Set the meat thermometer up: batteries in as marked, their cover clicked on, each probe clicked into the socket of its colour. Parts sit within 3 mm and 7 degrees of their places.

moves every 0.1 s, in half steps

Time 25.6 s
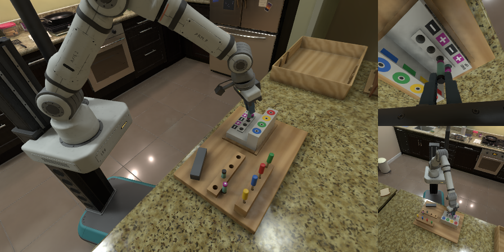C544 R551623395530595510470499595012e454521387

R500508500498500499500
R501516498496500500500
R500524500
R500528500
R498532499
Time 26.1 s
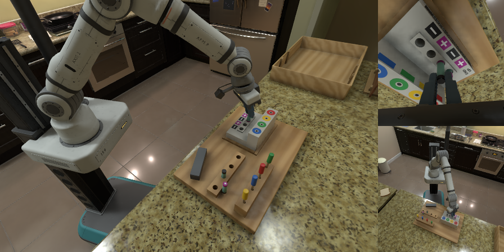C544 R551628394529595508470501595012e456522388

R500534500
R500528500
R500522500
hold
hold
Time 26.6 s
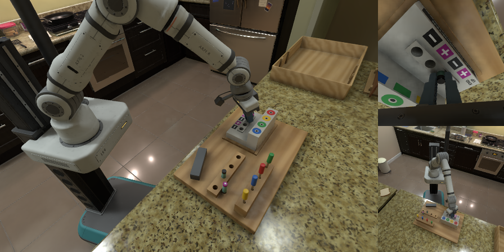C544 R551635394530595508470501595012e459525388

R500502500500500500510
R500502500500500500505
hold
R500500500
hold
hold
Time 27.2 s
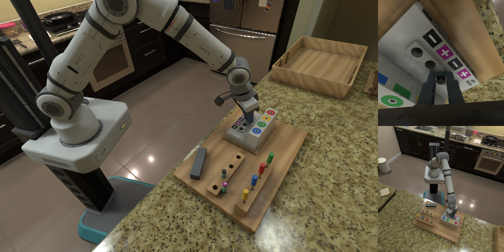C544 R551635394530595508470501595017e459525388

hold
R500480500
R497460496500502500500
R487448476500506500500
R477450451500508500509
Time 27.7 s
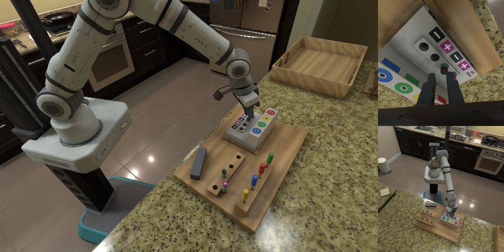C544 R550626391530595508473501596017e455522387

R468468427500510500500
R461490413500510500500
R456502406500510500500
R454504405500512500500
R456504406500512500500
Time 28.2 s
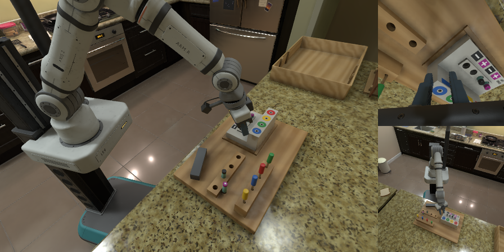C544 R538624367531595505482501598026e447515377

R456506406501510503500
R456504406499510502500
R456504406500512500500
R456504406500512500500
R458504407499512502500
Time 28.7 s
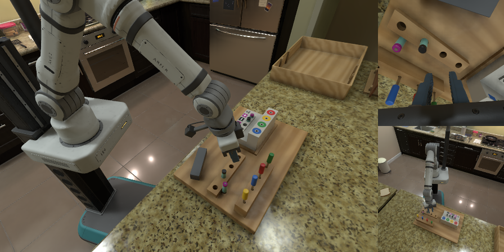C544 R527626341531595502493500600026e441513367

R458506411499510502500
R461510419500510500500
R471516440500508500500
R484518464
R493512486497502501500
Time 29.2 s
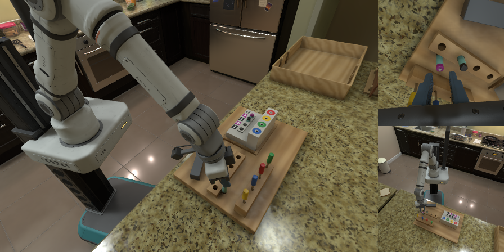C544 R520629325530595501499500600026e439514358

hold
R500500500
R500500500
R500502500
R500516500503500499500
